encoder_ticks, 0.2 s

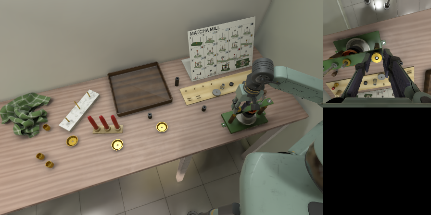R joints 52 106 -59 127 -58 103 -109, 528 94 161, 0 0 -100, -22 98 0, 30. Torso joints 611. Base. Camera 30 364 941, 50 8 -86, 14 -99 -1
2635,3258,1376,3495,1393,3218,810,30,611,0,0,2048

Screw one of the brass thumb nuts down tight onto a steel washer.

2635,3259,1377,3495,1394,3218,814,13,611,0,0,2048
